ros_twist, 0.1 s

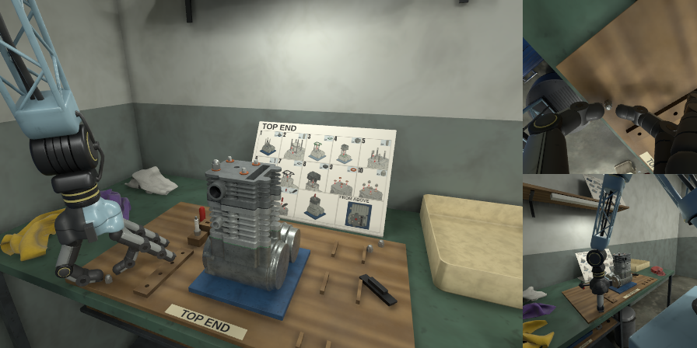R 494 122 29, 6 -4 -100, 85 -52 7, 17, tips 0 -21 158, 30 124 157, 0 19 160, -30 124 157. Base. Camera 204 -407 442, 82 45 -35, 48 -88 -1

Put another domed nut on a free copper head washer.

twist: {linear: {x: 0.003, y: -0.002, z: -0.006}, angular: {x: 0.00, y: 0.00, z: 0.00}}
gripper: {position: 0.017}
thumb: {thumb_x: 0.000, thumb_y: 0.000, thumb_z: 0.000}
index: {index_x: 0.000, index_y: 0.000, index_z: 0.000}
middle: {middle_x: 0.000, middle_y: 0.000, middle_z: 0.000}
ring: {ring_x: 0.000, ring_y: 0.000, ring_z: 0.000}
cmd_vel: {linear: {x: 0.000, y: 0.000}, angular: {z: 0.00}}
